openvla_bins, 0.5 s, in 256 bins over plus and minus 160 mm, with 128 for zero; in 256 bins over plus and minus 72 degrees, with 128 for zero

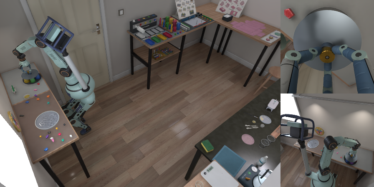R -1184 -232 2041, -1 70 71, -82 -41 39, 26, tips 0 -21 146, 19 9 146, -18 12 146. Base. Camera 1411, 1 -70 -71

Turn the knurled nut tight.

128 128 128 127 197 199 21 128 128 128 128 128 128 128 128 128 128 128 128
